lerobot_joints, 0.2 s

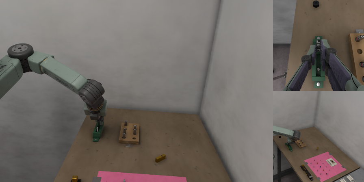R joints -98 110 91 124 106 101 -123, 527 383 865, -10 63 -77, 99 16 0, 10. Torso joints 574. Base. Camera 823 -473 1355, -15 92 -36, 98 19 7
{"j1.pos": -98.0, "j2.pos": 109.9, "j3.pos": 90.6, "j4.pos": 123.6, "j5.pos": 106.5, "j6.pos": 101.0, "j7.pos": -123.0, "grip.pos": 9, "t1.pos": 574.0, "forward.pos": 0.0, "left.pos": 0.0, "turn_left.pos": 0.0}

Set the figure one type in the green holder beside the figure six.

{"j1.pos": -98.1, "j2.pos": 109.7, "j3.pos": 91.0, "j4.pos": 123.5, "j5.pos": 107.0, "j6.pos": 100.7, "j7.pos": -123.0, "grip.pos": 6, "t1.pos": 574.0, "forward.pos": -0.1, "left.pos": -0.2, "turn_left.pos": 0.0}
